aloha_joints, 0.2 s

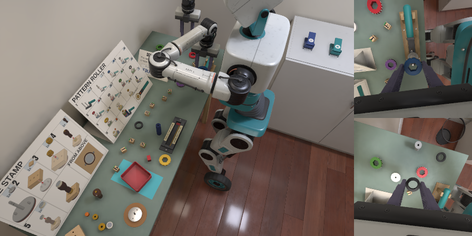R joints 114 49 -111 110 -76 83 -41, 430 -226 969, 0 0 -100, -99 -14 0, 42. L joints 93 5 -86 119 -85 93 27, 259 -31 952, 0 0 -100, -100 -7 0, 55. Torso joints 354. Base. Camera 25 859 1859, 22 -51 -83, -92 -40 0
[1.621, 0.095, -1.496, 2.073, -1.489, 1.619, 0.476, 0.43, 1.994, 0.862, -1.940, 1.917, -1.329, 1.443, -0.721, 0.33, 0.354, 0.000, 0.000, 0.000]

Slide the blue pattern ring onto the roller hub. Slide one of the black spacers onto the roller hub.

[1.622, 0.095, -1.496, 2.073, -1.489, 1.619, 0.476, 0.35, 1.995, 0.860, -1.939, 1.917, -1.327, 1.446, -0.712, 0.25, 0.354, 0.000, 0.000, 0.000]
